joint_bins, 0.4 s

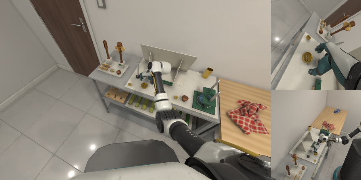R joints 36 -2 73 21 -77 -54, 614 -156 93, 14 -11 -98, 62 78 0, 76, tips 15 2 124, 24 93 125, 6 92 125, -10 40 66, -22 39 60. Torso joints 410. Base. Camera 71 -10 705, 60 -6 -80, -10 -99 0

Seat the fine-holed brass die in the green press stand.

136 125 110 131 134 116 201 128 128 128 128 128 128 128 128 128 128 128 128 128 128 128 128 128 128 128
